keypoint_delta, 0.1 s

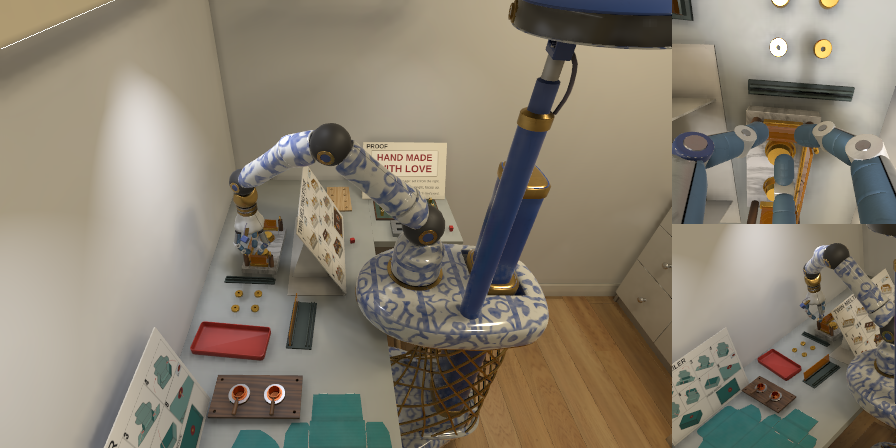R -249 853 949, 1 100 1, -88 0 47, 25, tips 0 -23 146, 16 9 145, -16 10 145. Base. Camera 993, 1 62 78, 100 -1 0

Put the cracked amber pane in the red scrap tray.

R486499551511501503489501495t500498501i505502501m495503501 B500500500
